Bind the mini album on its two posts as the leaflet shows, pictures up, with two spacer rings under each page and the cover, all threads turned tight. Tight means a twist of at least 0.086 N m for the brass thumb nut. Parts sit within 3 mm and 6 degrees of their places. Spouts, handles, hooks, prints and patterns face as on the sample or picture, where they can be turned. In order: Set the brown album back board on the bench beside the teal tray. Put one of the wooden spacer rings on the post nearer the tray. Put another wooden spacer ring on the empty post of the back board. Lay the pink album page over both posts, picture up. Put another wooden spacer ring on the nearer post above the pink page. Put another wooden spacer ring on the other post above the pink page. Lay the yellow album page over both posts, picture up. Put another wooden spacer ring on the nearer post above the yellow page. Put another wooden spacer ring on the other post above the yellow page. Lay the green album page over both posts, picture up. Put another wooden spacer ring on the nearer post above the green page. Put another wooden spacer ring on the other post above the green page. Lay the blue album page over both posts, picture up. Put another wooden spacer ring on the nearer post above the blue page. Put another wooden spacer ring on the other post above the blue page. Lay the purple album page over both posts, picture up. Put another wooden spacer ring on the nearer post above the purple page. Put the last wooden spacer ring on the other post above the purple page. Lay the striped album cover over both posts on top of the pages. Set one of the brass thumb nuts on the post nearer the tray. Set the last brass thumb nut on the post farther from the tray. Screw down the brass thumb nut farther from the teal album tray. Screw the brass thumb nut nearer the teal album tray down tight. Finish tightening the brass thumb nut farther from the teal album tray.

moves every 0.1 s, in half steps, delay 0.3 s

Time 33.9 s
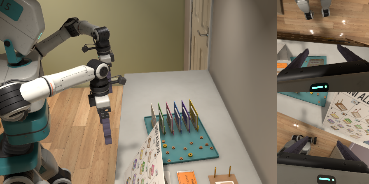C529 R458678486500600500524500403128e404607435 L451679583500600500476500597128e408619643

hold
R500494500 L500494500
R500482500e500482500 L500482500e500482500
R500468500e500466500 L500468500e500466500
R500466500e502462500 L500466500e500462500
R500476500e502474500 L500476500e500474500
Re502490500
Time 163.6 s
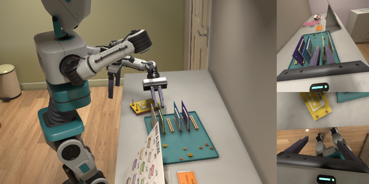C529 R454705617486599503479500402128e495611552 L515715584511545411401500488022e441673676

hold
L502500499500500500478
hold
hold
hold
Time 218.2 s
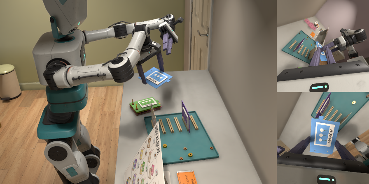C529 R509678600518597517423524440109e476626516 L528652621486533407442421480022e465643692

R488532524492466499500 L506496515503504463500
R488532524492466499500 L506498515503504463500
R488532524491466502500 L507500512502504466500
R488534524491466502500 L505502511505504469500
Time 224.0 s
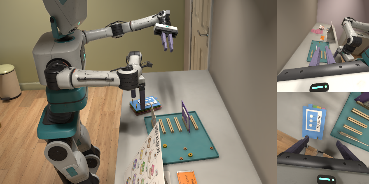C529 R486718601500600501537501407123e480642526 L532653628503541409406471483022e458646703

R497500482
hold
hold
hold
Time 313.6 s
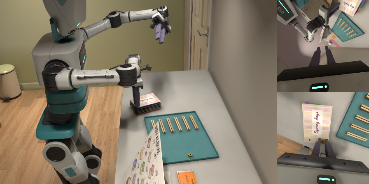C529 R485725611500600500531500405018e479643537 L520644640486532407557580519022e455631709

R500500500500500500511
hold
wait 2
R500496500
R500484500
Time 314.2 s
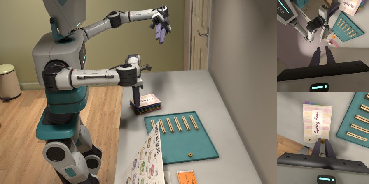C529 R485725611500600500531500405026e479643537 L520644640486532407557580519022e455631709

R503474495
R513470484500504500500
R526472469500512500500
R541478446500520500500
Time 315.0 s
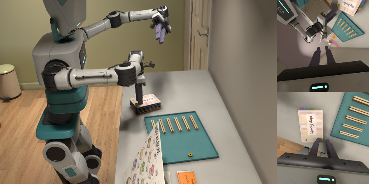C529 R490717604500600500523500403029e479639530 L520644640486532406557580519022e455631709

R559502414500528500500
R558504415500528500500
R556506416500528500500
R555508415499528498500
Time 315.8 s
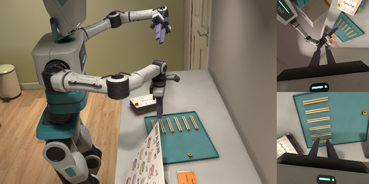C529 R516717567500600501481501402029e472640507 L520644640486532406557580519022e455631709

R552514412499528498500
R548518413499528498500
R548520413499528498500
R546524414499526498500
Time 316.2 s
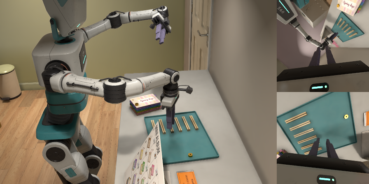C529 R528720548499600500460500408029e469642502 L520644640486532407557580519022e456631709

R541528421499524498500
R533530432499520498500
R525528449499516498500
R516526469499510498500
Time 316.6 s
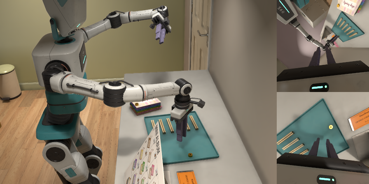C529 R538724528500600500442500419029e469645501 L520644640486532407557580519022e456631709

R508520488
R502510496
R502502499
hold
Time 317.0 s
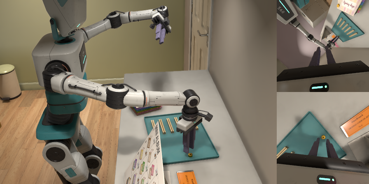C529 R544731517500600500432500427029e471650505 L520644640486532407557580519022e456631709

hold
R501510502
R501520502
R501524502
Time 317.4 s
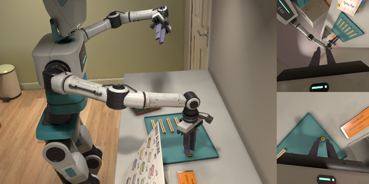C529 R544732516500600500432500427029e471650505 L520644640486532407557580519022e456631709

R500522500
R500512500
R500504500
hold
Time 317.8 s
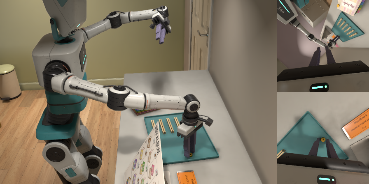C529 R544736516500600500432500427029e471652507 L520644640486532407557580519022e456631709

R500500500500500500471
hold
hold
hold
R500498500
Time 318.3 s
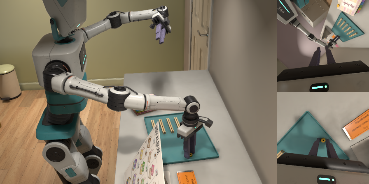C529 R544737516500600500432500427029e471653507 L520644640486532407557580519022e456631709

R500486500
R498472501
R493464513500496500500
R488462530501488502500
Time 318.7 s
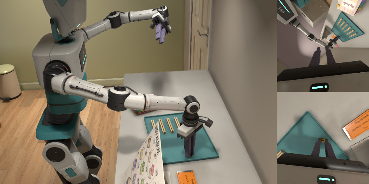C529 R544737516500600500432500427018e471653507 L520644640486532407557580519022e456631709

R477464554501480502500
R468466575500472500500
R459470587500468500500
R455474590501466502500e502476499
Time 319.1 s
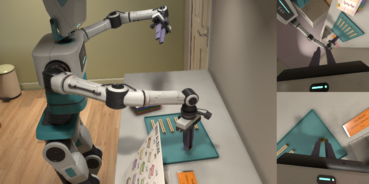C529 R542729521500600500437500423018e470649504 L520644640486532407557580519022e456631709

R453476592501466502500
R452480593501466502500
R453484592501464502500
R452484590501464502500
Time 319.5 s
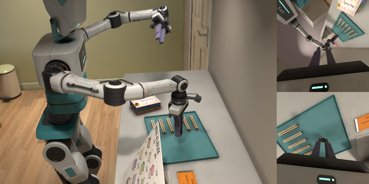C529 R533723540500600500458500409018e469644502 L520643640485532406557580519022e456631709

R449484593500464500500
R449486593500464500500
R447488591501464502500
R448488588501466502500
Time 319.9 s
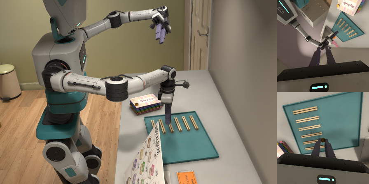C529 R523719560500600500483500401018e471641505 L520644640485532407557580519022e456631709

R446490589500466500500
R445492591500464500500e517488556
R443494589501464502500
R444494586501464502500
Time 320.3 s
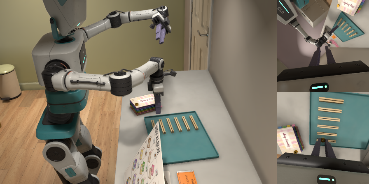C529 R511716580500600500511500401018e475640513 L520644640485532407557580519022e456631709

R441496586500464500500
R441498586500464500500
R441502586501464502500
R443506582501466502500
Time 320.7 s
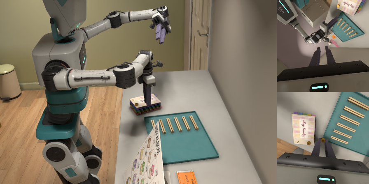C529 R498715600500600500538500407018e478638526 L520644640485532407557580519022e456631709

R447512571502472499500
R457516558502476499500
R470520537501484502500
R485518520501492502500
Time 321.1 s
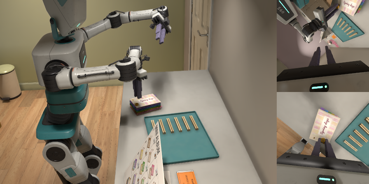C529 R485716618500600499561500421018e479639542 L520644640485532407557580519022e456631709

R495512507
hold
hold
hold
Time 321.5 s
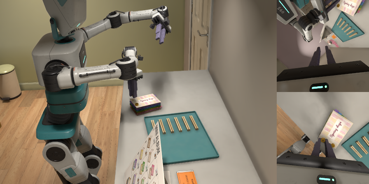C529 R480719625500600500569500427018e479641551 L520644640485532407557580519022e456631709

R499500498
R496502495
R494504492
R494506492
R495508494
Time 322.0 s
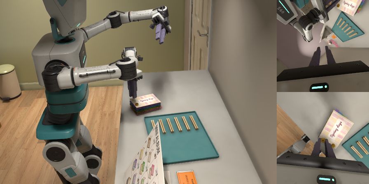C529 R480720625500600500568500427018e479642550 L520644640486532407557580519022e456631709

R496508495
R499510498
R500512500
R500508500
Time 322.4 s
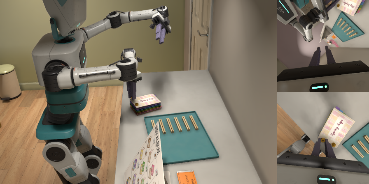C529 R478721623500600500568500427018e479642549 L520644640486532407557580519022e456631709

R501504502
hold
hold
R498500501
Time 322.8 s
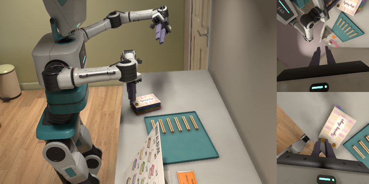C529 R478723623500600500568500427018e479643549 L520644640486532407557580519022e456631709

R497500500
hold
R500500497
R502500496
hold
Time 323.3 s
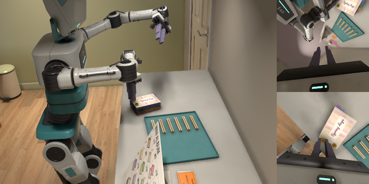C529 R478723624500600500568500427018e479644549 L520644640486532407557580519022e456631709

R503502500
R501506502
R500508500
R500510500
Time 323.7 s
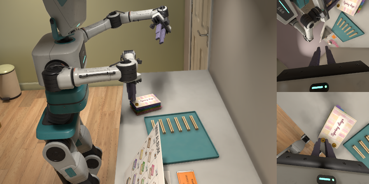C529 R478723623500600500568500427018e479643549 L520644640486532407557580519022e456631709

R498506501
R498504501
hold
hold
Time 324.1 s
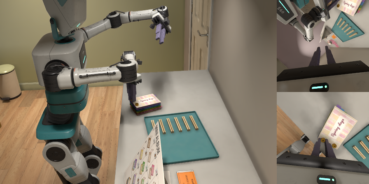C529 R478725623500600500568500427018e479644549 L520644640486532407557580519022e456631709

R498500501500500500511
hold
hold
hold
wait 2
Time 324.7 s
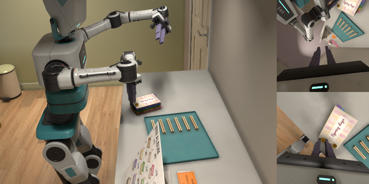C529 R478725623500600500568500427018e479644549 L520644640486532407557580519022e456631709

R504500502
R507500505
R507502505500500500471
hold
R501500502
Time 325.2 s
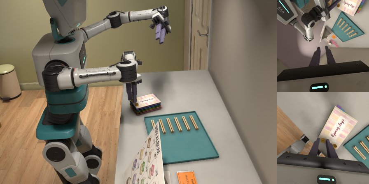C529 R479725624500600500568500427029e479644550 L520644640486532407557580519022e456631709

hold
hold
hold
R500500500500522500500
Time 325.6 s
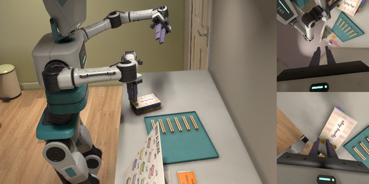C529 R479725624500600500568500427019e479645550 L520644640486532407557580519022e456631709

R500500500500564500500
R500500500500594500500
R500500500500604500500
R500500500500604500500
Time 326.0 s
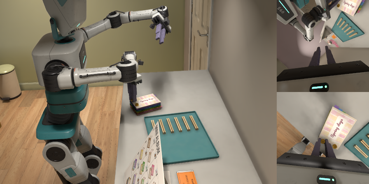C529 R479725624500600500558500419018e479645550 L520644640486532407557580519022e456631709

R500500500500604500500
R500500500500604500500
R500500500500604500500
R500500500500604500500e501490504 L495496504502502499540
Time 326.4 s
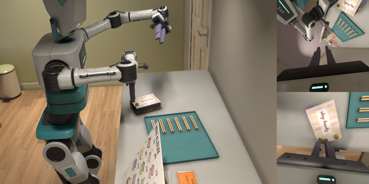C529 R479725624500600500484500401018e479645550 L520644640486532407557580519022e456631709

R500500500500604500500 L486492508502504496540
R500498500500604500500 L471496515504508489540
R500498500500604500500 L456506522508512481540
R500500500500604500500 L447516527510516474540
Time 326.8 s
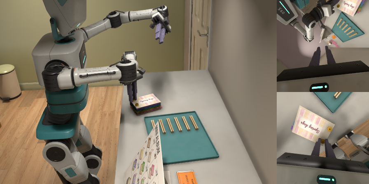C529 R479725624500600500419500442018e479644550 L519643641485533407558579519022e455631709

R500500500500606500500 L444526527510520471540
R500500500500606500500 L449532523511524473540
R500498500500604500500 L455534521511524473521
R502498499500604500500 L460536517511524473500
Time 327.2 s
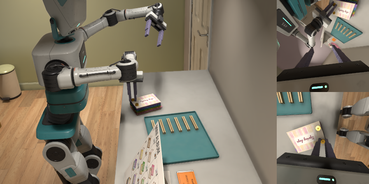C529 R479725624500600500401500517018e479644550 L510645646482541411571568517093e449629715

R500498500500604500500 L463538514510526474500
R500500500500604500500 L468540511508526475500
R500500500500604500500 L473542509508526475500
R500500500500604500500 L477542506508528475500
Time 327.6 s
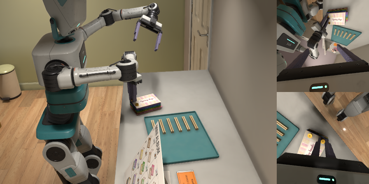C529 R479725624500600500443500582018e479644550 L500653650476553419586550507124e444630720

R500498500500604500500 L481544502510528477500
R500498500500604500500 L487544500508528478500
R500500500500604500500 L490542498508530478500
R500500500500604500500 L492544496508530478500
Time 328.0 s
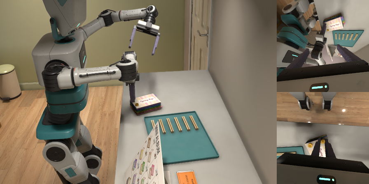C529 R479725624500600500519500598018e479644550 L494662652471563428594533491124e442631722

R500500500500604500500 L495546491507530479500
R500498500500580500511 L501546489508532481500e523500481
R500498500500538500500 L506546488508532481500e525494477
R500500500500486500500 L509546485506532482500e528502475
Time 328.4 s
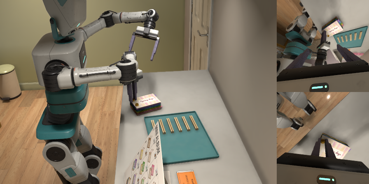C529 R479725624500600500583500556018e479644550 L492672651468572439594518471124e444633720

R500500500500436500500 L512546483506532485500e532506469
R500500500500406500500 L516548479506534485500e537506463
R500500500500398500500 L522550477506534485500
R500500500500396500500 L527550473504534486500
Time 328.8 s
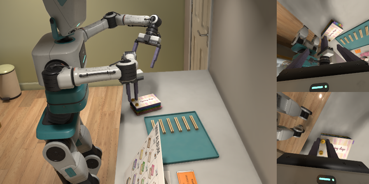C529 R479725624500600500590500545029e479644551 L493682648464579451586507449124e450633716

R500500500500396500500 L530552471506534488500
R500500500500398500500 L534554465506534488500
R500500500500398500500 L538556461506536488500
R500500500500396500500 L541558462505534491500
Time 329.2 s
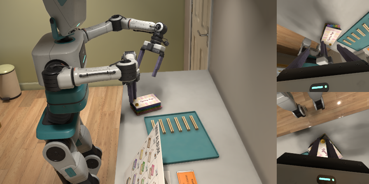C529 R479725624500600500533500594029e479644551 L499693643461585464569501428124e459635706

R500500500500396500500 L543558461504530492500
R500500500500396500500 L534554465502524493500
R500500500501396502500 L518548475502516496500
R500500500501398502500 L503552485
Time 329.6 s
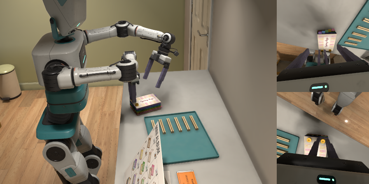C529 R479725624500600499457501590029e479644551 L507706634459589478548500412124e468639689

R500500500500398500500 L488566489
R500500503500396500500 L480574491500500497500
R498500501500396500500 L478576492
R500500500500398500500 L482566494
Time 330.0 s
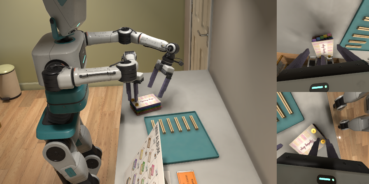C529 R479725624500600500406500533029e479644550 L510718629459590483539500408124e472645676

R502500499500398500500 L488548494
R500500500500396500500 L492530496
R500500500500396500500 L495520497
R500500500500396500500 L496512498500500500487
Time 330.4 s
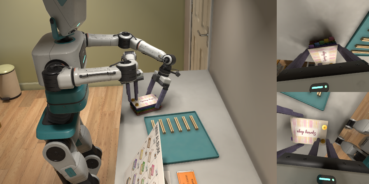C529 R479725624500600500410500457029e479645550 L506733627460590483539500408124e471653678

R500500500500398500500
R500500500500398500500 L500500500
R500500500500396500500
R500500500500396500500
